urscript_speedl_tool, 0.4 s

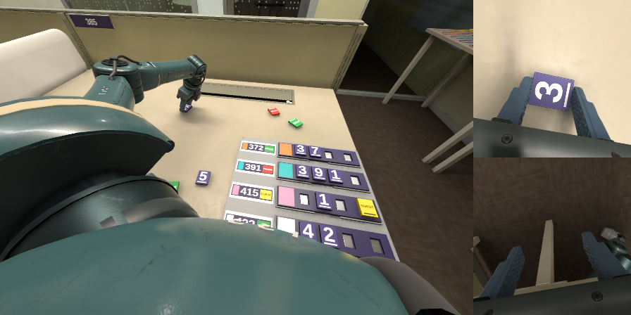R 570 347 110, 1 100 0, -18 0 -98, 72. L -235 436 686, -42 89 18, 38 -1 92, 48. Base. Head 42 49. Camera 458, 0 76 65, 100 0 0

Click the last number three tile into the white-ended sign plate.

speedl(in_tool([0.000, 0.000, 0.000, 0.00, 0.00, 0.00]), a=5) # right
rq_move(89) # right
speedl(in_tool([0.015, -0.015, -0.085, 0.01, -0.05, 0.10]), a=5) # left
rq_move(168) # left
set_base([0.000, 0.000, 0.000])
set_head([0.00, 0.00])
